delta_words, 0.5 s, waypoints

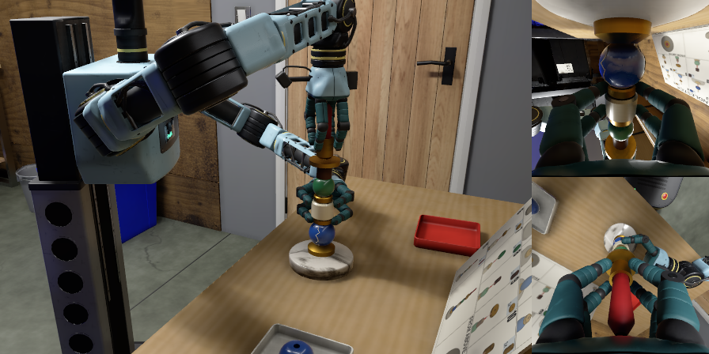R 106 238 833, 0 100 0, -17 0 99, 20, tips 18 -18 131, 19 18 131, -19 18 131, -19 -18 131. L 106 380 838, -22 0 -98, 98 0 -22, 30, tips 19 25 130, 19 -21 130, -19 -26 130, -19 27 131. Base. Camera 495, 0 35 94, 100 1 0

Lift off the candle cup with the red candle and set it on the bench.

R down 1 cw 70 open 1t500500500i500500501r500500500 L left 1 away 1 tipaway 0 close 15t500493499i500515495m500524491r500477493 B500500500
